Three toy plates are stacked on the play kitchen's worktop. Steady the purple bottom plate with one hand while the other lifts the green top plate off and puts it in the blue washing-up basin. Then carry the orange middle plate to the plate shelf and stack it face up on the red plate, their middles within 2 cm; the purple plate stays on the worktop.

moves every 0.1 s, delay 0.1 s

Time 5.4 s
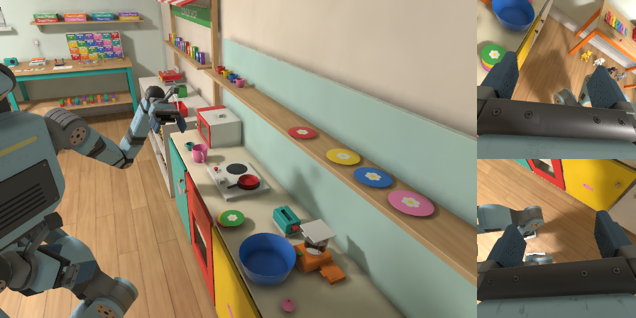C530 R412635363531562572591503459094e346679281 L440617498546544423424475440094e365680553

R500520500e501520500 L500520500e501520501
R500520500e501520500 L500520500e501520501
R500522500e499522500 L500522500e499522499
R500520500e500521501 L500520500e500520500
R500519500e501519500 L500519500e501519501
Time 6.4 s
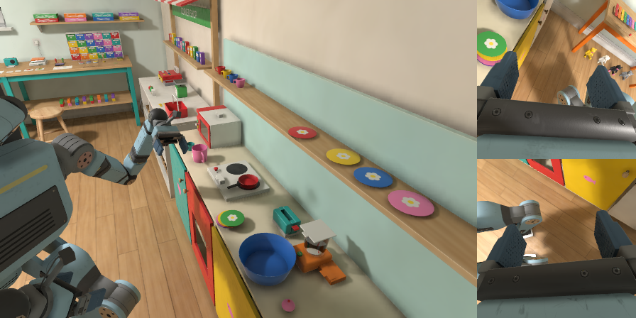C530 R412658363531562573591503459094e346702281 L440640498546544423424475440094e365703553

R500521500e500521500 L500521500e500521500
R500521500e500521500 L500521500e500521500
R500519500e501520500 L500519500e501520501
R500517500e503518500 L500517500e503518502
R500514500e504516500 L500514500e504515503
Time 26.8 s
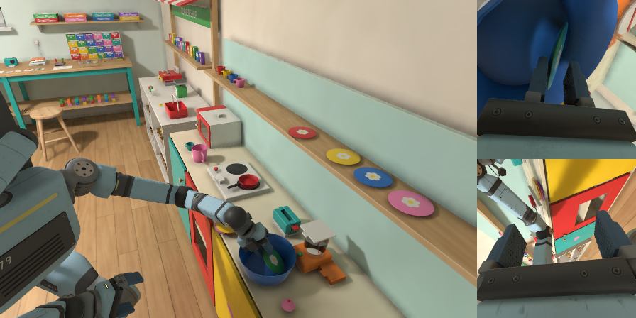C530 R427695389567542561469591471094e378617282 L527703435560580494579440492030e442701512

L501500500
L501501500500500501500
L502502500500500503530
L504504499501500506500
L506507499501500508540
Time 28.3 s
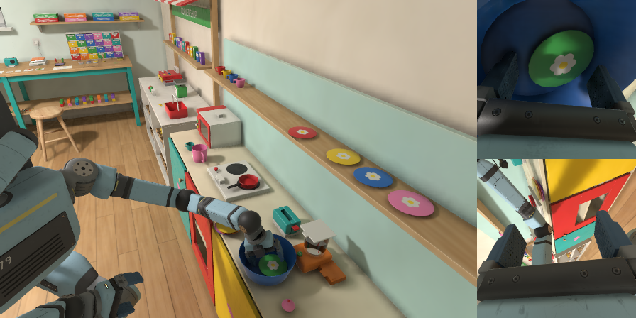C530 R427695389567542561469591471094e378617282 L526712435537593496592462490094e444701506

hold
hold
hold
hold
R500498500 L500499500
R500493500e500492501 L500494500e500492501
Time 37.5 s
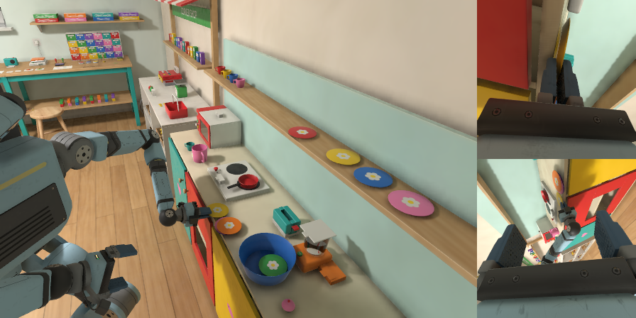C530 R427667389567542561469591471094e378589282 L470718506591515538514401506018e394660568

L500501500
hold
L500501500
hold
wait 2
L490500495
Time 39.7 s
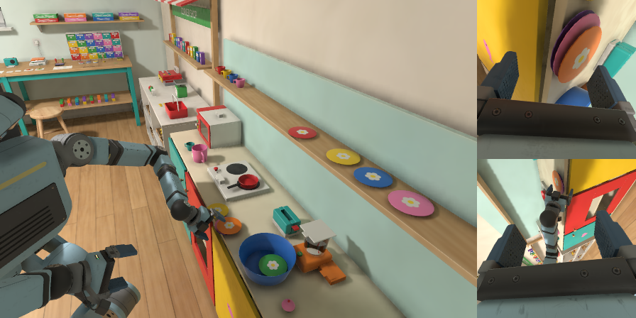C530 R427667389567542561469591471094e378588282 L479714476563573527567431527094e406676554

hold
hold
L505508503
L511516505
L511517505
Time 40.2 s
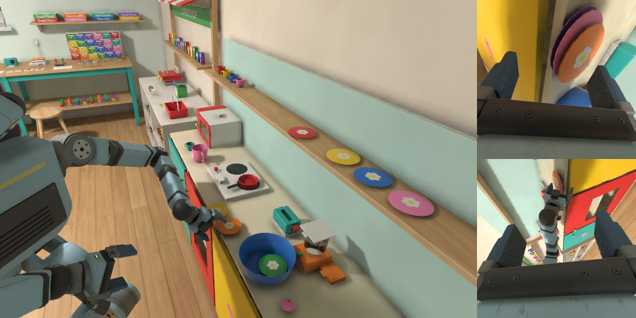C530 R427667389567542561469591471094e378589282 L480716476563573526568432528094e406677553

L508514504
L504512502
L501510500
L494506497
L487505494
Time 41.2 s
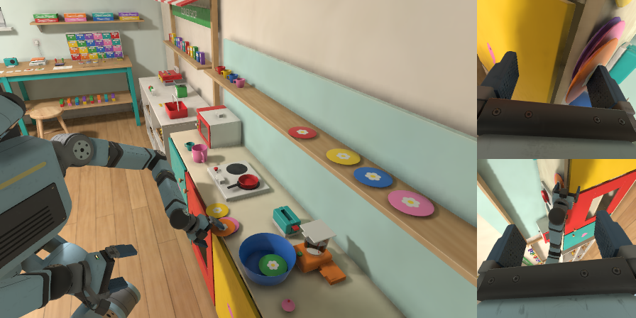C530 R427667389567542561469591471094e378589282 L477722475569567529562425525094e403680552

L501484500507500483460
L501488501507500483460
L502492501508500483468
L501495500508500483500
L500497500506500484475e500505497
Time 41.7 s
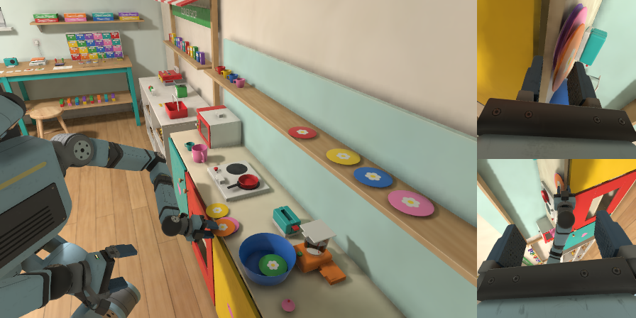C530 R427667389567542561469591471094e378589282 L478715475586536535534407514022e402683551

L500498500504500490500
L501498500
hold
L501500501
hold
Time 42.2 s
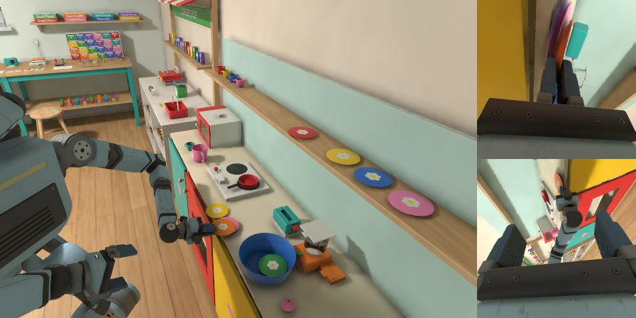C530 R427667389567542561469591471094e378589282 L478714475590524537522403509007e403683551

hold
L498494499
L497487499
L496481498
L496480498
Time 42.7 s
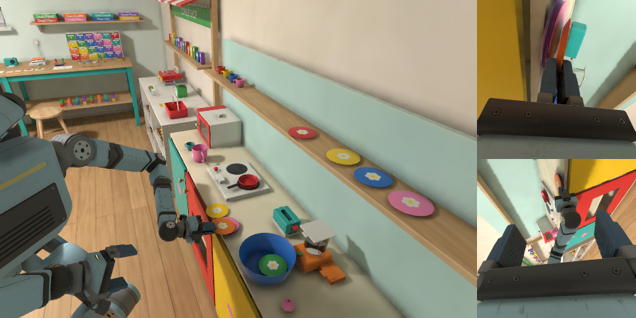C530 R427667389567542561469591471094e378589282 L477710475590524537523403509006e403682551

L497487499
hold
hold
hold
L503492500
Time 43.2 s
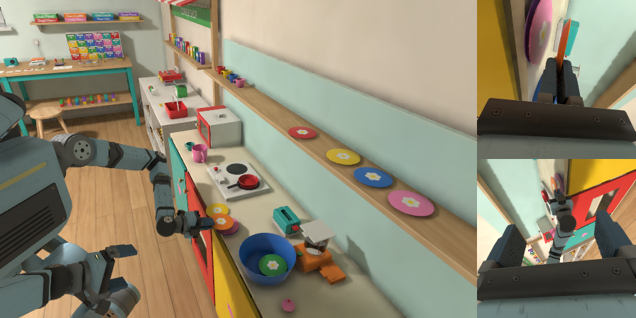C530 R427667389567542561469591471094e378589282 L476706475590524537522403509006e404681552

L506482501
L509471502
L511463502
L513457502e512483503
L514454502e513482503
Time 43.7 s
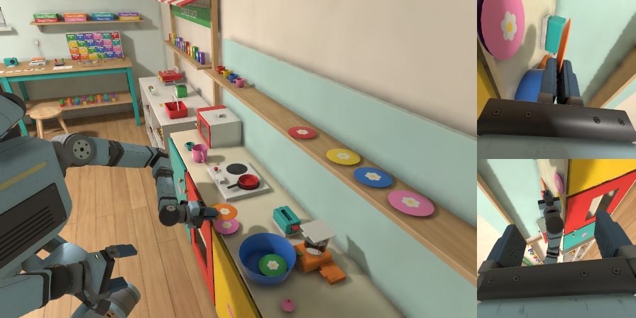C530 R427667389567542561469591471094e378589282 L481689476590524537523403509006e408675553

L514452502e512484501
L515452503500500499500e512485500
L515452503
L514453502
L514452502
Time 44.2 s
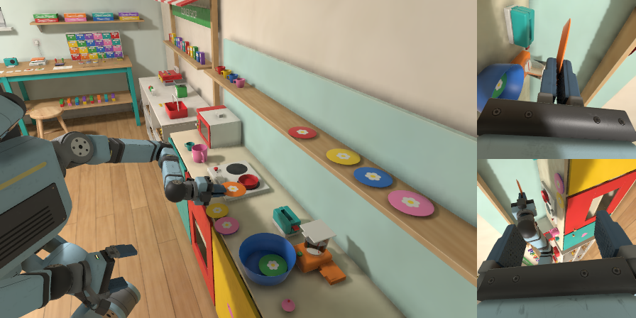C530 R427667389567542561469591471094e378589282 L490662477590524537522403509006e415667553

L515452503
L515453503
L515452502
L514452502
L514453503
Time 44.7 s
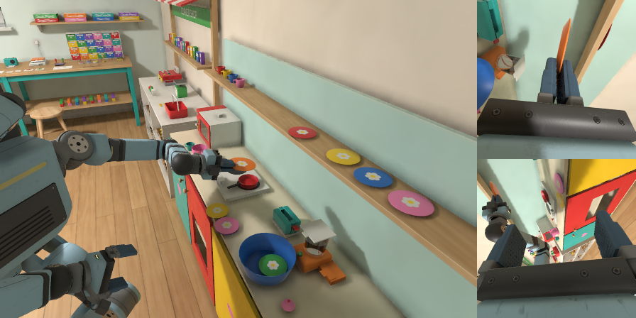C530 R427667389567542561469591471094e378589282 L498635478590524537522403509006e424662548

L515452503e519486488
L516453503
L520456505
L526459508
L533466511
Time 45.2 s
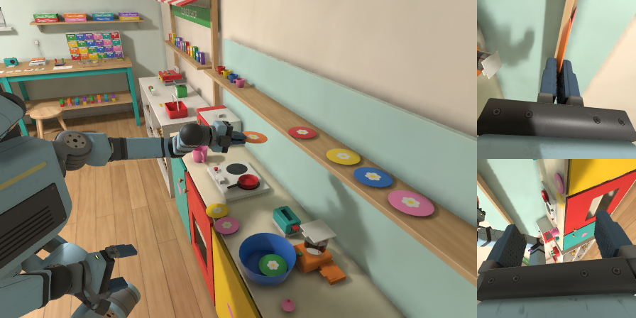C530 R427667389567542561469591471094e378589282 L509610481590524537522403509006e434654540

L538475514
L542486516
L544494518
L542499518501500499500
L538501516
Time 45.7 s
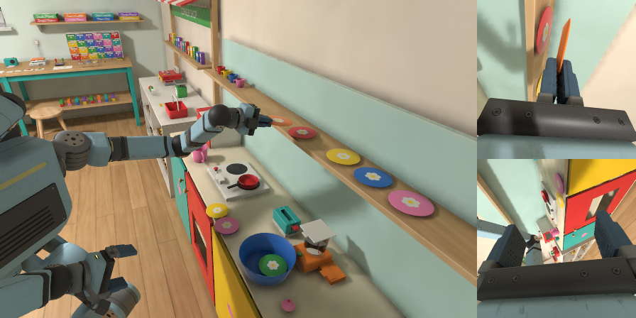C530 R427667389567542561469591471094e378589282 L532602490590524537522403509006e439651535

L529501512
L520501508
L510501504
hold
hold
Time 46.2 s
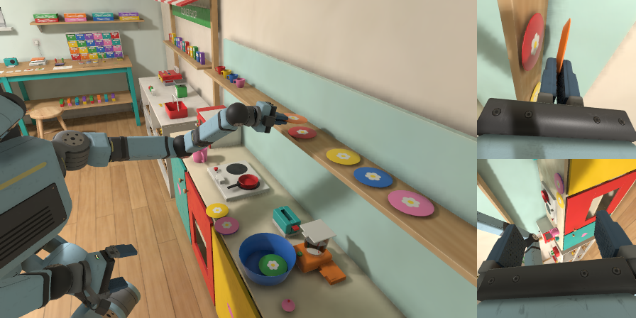C530 R427667389567542561469591471094e378589282 L542602494590523537521403508006e441650532

hold
L507506499
L515512499
L518515498500500499500
L516514498
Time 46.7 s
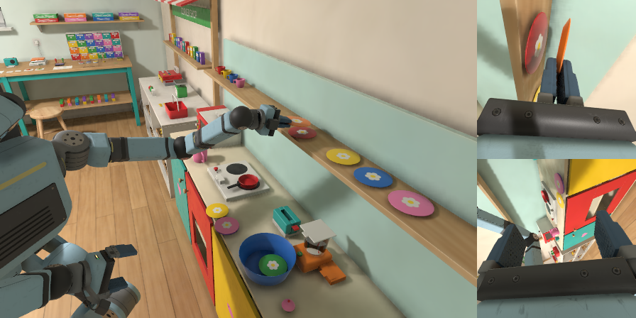C530 R427667389567542561469591471094e378589282 L547606493590523537521403508006e442652530

L511512498
L507510499
L504509500
L502508501500500501512
L502502501498500506500
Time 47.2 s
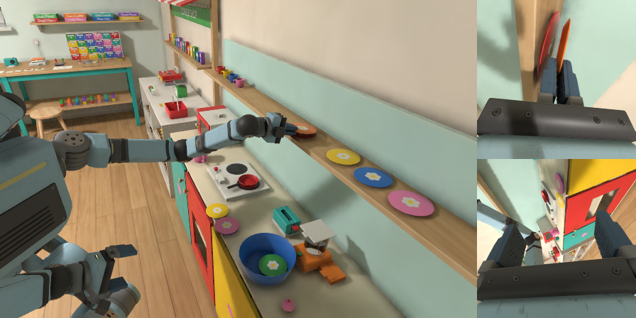C530 R427667389567542561469591471094e378589282 L551612493590523537521403508006e442654529

L502496501495500512500
L501495500494500514500
L500499500494500514500
L499500500494500515500
L496499499494500514500
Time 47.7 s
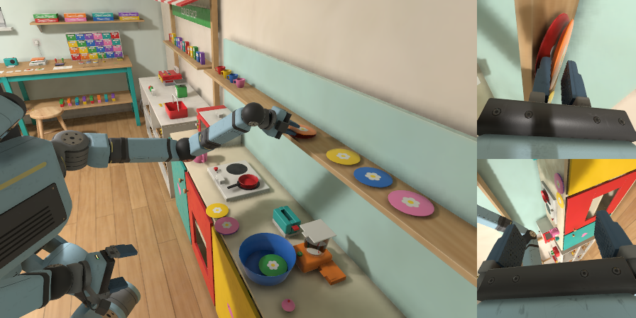C530 R427667389567542561469591471094e378589282 L551611493581549533545413518018e447648523

L492499496494500512500
L488500495496500510500
L482499493498500505500
L479496491
L485488494501500497500
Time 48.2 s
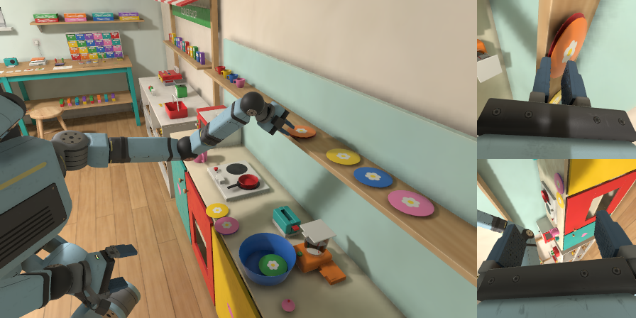C530 R427667389567542561469591471094e378589282 L543610490573561530557421523018e448647521

L493481497502500495500
L496480499503500494500
L497482499503500494500e500493503
L499490499e500493503
L500497500e500498501
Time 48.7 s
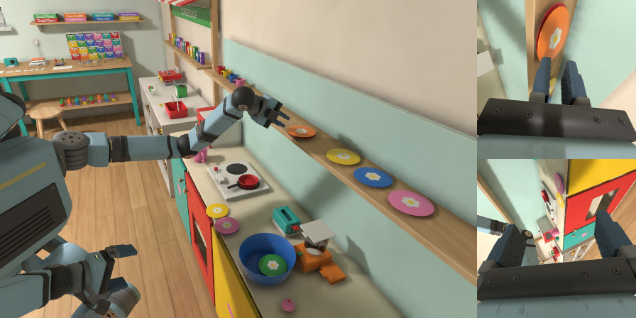C530 R427667389567542561469591471094e378589282 L541601489578553532549415520018e448644523

hold
hold
L490499495501500497512
L478499490502500494500
L467498487504500491500
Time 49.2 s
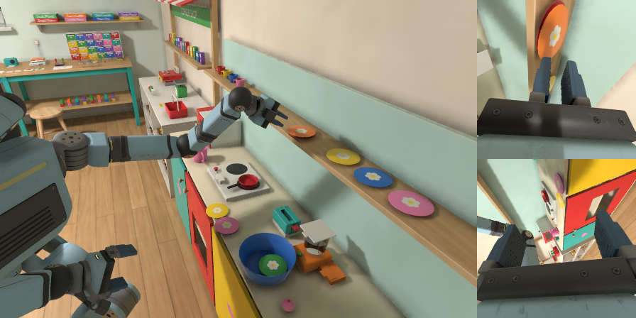C530 R427667389567542561469591471094e378589282 L536601487581549533545413518019e447645525

L459498484505500488500
L454503483506500486500
L453509485506500487500
L457520492504499491500
L462531498502499495500
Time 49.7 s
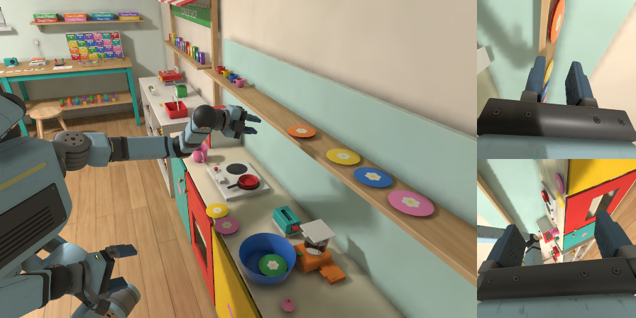C530 R427667389567542561469591471094e378589282 L511604479589526537524403510030e438652536

L468541504
L474546510499500501500
L479548513499500502500
L481549513499500503500e467497531
L481549513e468491529
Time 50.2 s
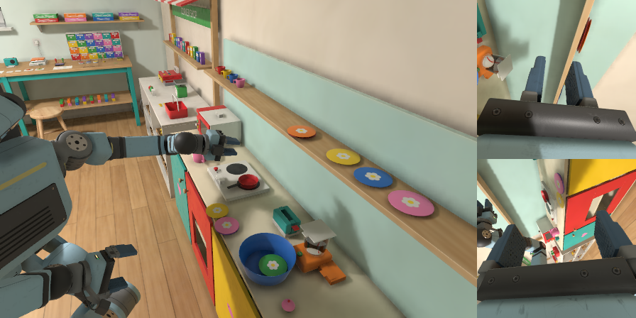C530 R427667389567542561469591471094e378589282 L497629484589526536524404510030e421656553

L481548513499500502500
L481549513499500503500
L481548513
L481547513499500502500
L481548513499500503500
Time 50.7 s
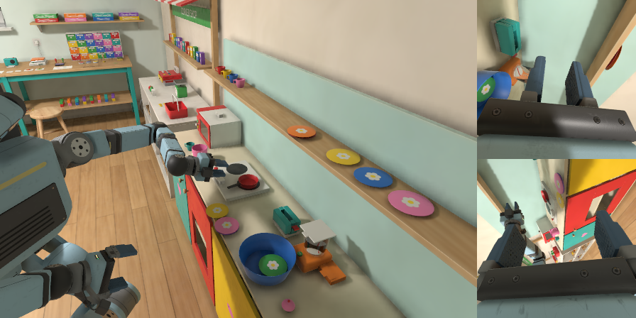C530 R427667389567542561469591471094e378589282 L486656492588530536528405512030e406646567

L482548513499500503500
L482549513499500503500
L481549513
L481548513499500502500
L481547513499499503500
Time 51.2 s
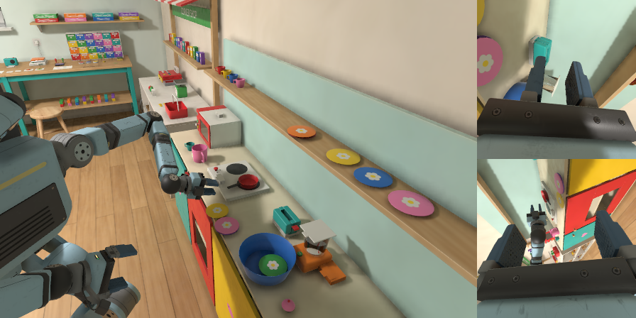C530 R427667389567542561469591471094e378589282 L476684499587534535531406513030e400638571

L481547513
L484543511500500502500
L486535509499500502500
L490524507
L494515504500500501500
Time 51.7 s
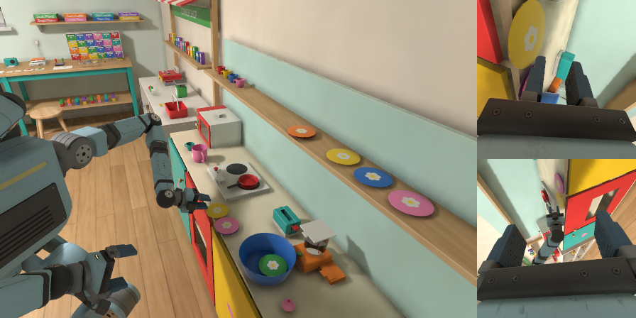C530 R427667389567542561469591471094e378589282 L468705505586537535534407514030e398641572

L497507502
hold
L500500500
hold
L500502499
L497509498501500497500
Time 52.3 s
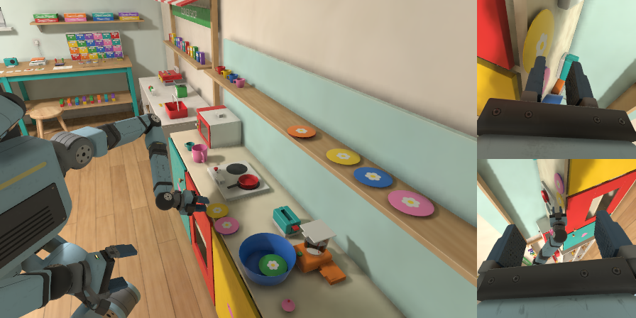C530 R427667389567542561469591471094e378589282 L467707505586537535535407514030e397642572

L493517496502500494500
L491522496503500492500
L493522496504500492500
L501516500503500495500e498519495
L509509504
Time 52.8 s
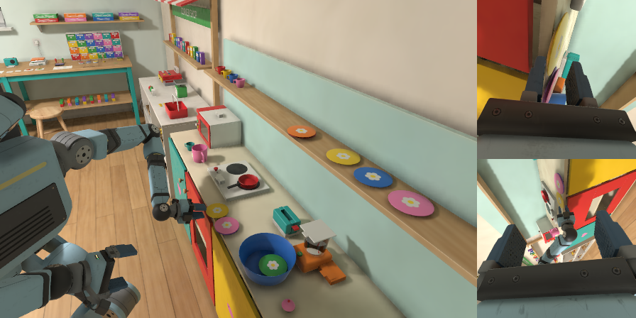C530 R427667389567542561469591471094e378589282 L464717503589525537524403509030e395657569

L513504505
L513502505500500500470
L509500504
hold
hold
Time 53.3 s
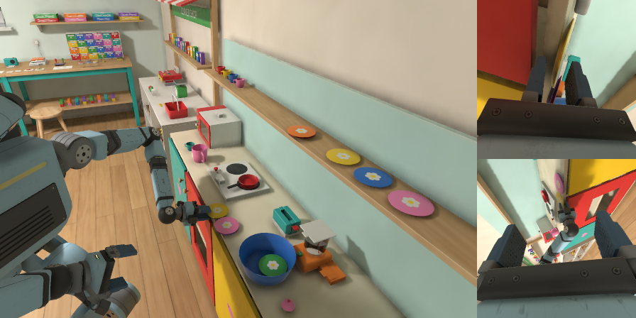C530 R427667389567542561469591471094e378589282 L469718506590524537523403509009e395657569

L500500500
hold
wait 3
L500489500
L500477499
L503471494
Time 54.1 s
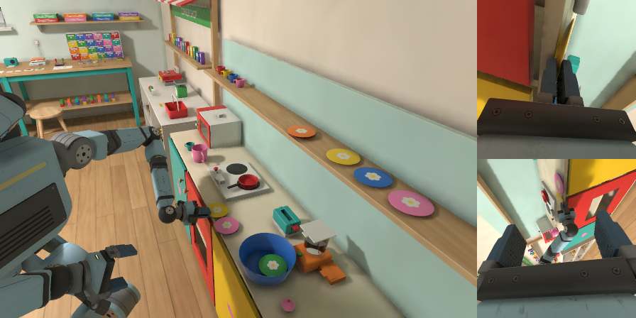C530 R427667389567542561469591471094e378589282 L470715506590525537523403509006e396653570

L506472486499500501500
L512480473499500502500
L517490462499500503500
L519495459498500503500
L517497462498500502500
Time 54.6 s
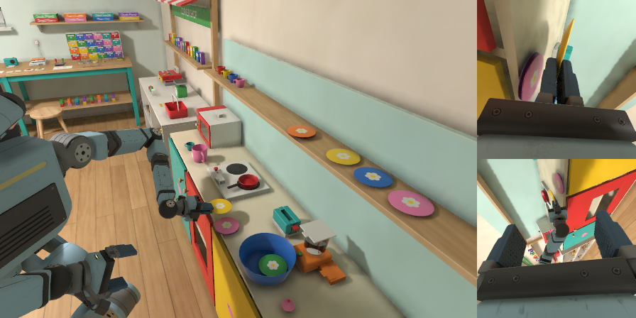C530 R427667389567542561469591471094e378589282 L475704492588529537527404511006e400666563

L512498470499501502500
L508499479
L504499490
L502500497500500500500
hold
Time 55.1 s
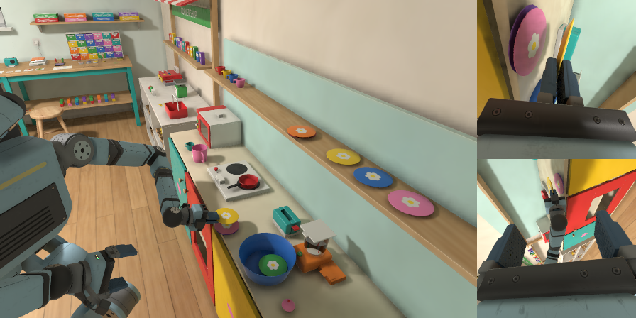C530 R427667389567542561469591471094e378589282 L481703480588532536529405512006e403676555

hold
L500509502500500499500e500500500
L501517503501500498500e499503499
L501517502501500498500e498505498
L501514501
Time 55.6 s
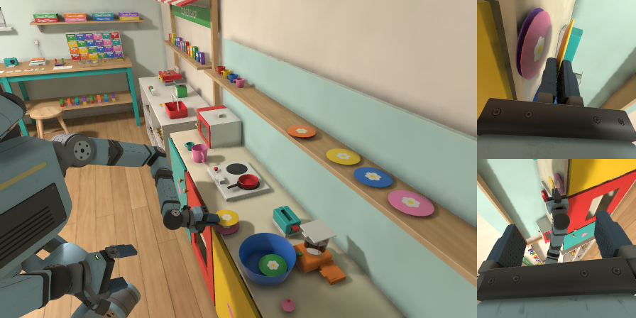C530 R427667389567542561469591471094e378589282 L481708481588530536528404511006e403677555

L501511501
L502509501500500501512
L503502501498500506500
L503496501495500512500
L501496501494500514500
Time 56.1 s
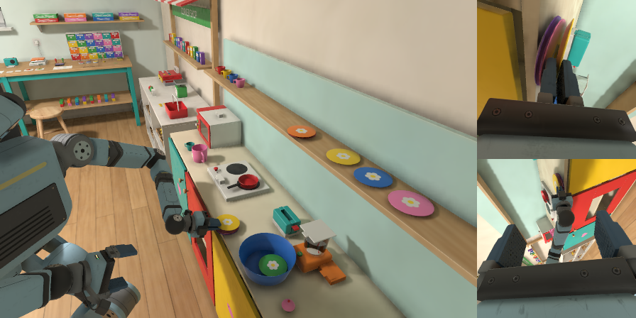C530 R427667389567542561469591471094e378589282 L482712481586536536533407513017e403677555

L500499500494500515500
L499499499494500515500
L497499498494500513500
L493500497496500508500
L488501495
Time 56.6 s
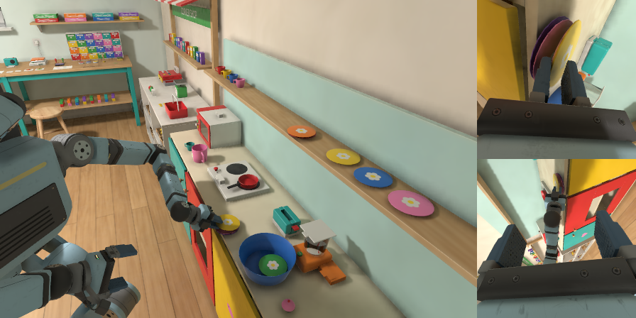C530 R427667389567542561469591471094e378589282 L481711481574560530556420523018e404673557

L482499493
L478496491
L483488493
L489479495
L490469496
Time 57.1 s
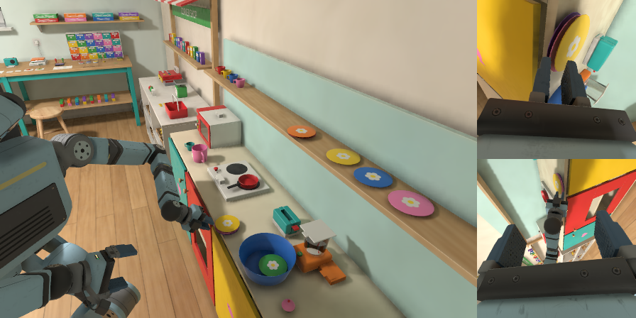C530 R427667389567542561469591471094e378589282 L472707477573561530557421523018e404673557

L487462495500500500540
L487460494500500500540
L488462495500500500540
L490470496500500500540e508493498
L493480497500500500531
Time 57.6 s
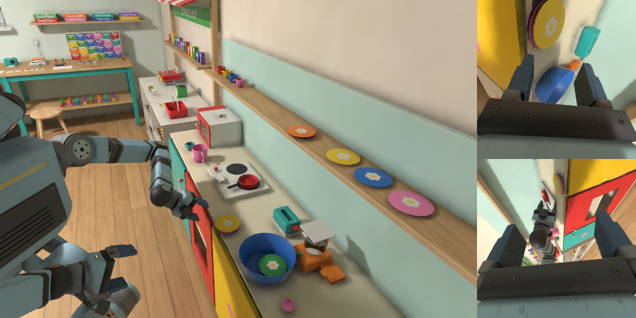C530 R427667389567542561469591471094e378589282 L465687474573562529557421523073e407669557

L497490499
L500497500
hold
hold
hold
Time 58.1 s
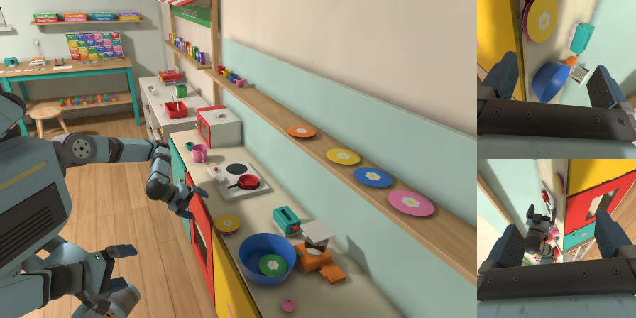C530 R427667389567542561469591471094e378589282 L464683474573562529557421523094e408668557

hold
hold
hold
hold
hold
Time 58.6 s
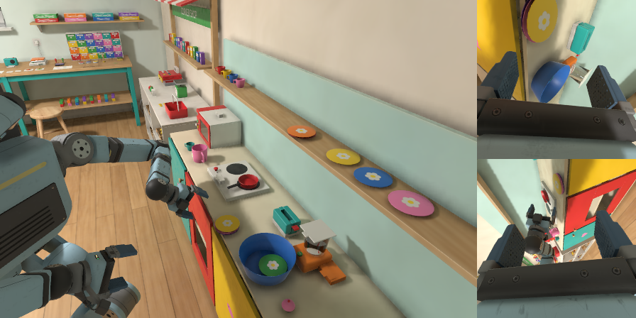C530 R427667389567542561469591471094e378589282 L464683474573562529557421523094e408668557

done
